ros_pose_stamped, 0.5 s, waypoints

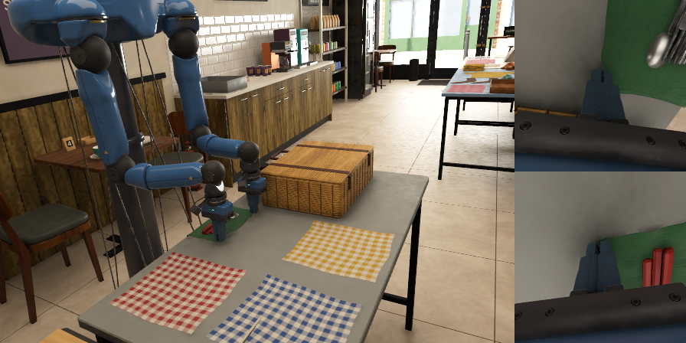R 407 -122 818, -1 0 -100, -100 1 1, 4. L 408 97 818, 0 0 -100, -100 1 0, 2. Base. Camera 1115 -1030 1451, -49 80 -34, 87 49 -7
right_pose: {position: {x: 0.4066, y: -0.1217, z: 0.8183}, orientation: {x: 0.705, y: -0.710, z: -0.002, w: 0.003}}
right_gripper: {position: 0.0041}
left_pose: {position: {x: 0.4084, y: 0.0965, z: 0.8182}, orientation: {x: -0.705, y: 0.710, z: 0.000, w: 0.001}}
left_gripper: {position: 0.0015}
base: {forward: 0.0000, left: 0.0000, turn_left: 0.000}

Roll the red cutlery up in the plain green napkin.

right_pose: {position: {x: 0.4167, y: -0.1216, z: 0.8174}, orientation: {x: 0.705, y: -0.710, z: -0.002, w: 0.003}}
right_gripper: {position: 0.0064}
left_pose: {position: {x: 0.4184, y: 0.0959, z: 0.8180}, orientation: {x: -0.705, y: 0.709, z: 0.000, w: 0.001}}
left_gripper: {position: 0.0000}
base: {forward: 0.0000, left: -0.0002, turn_left: 0.000}
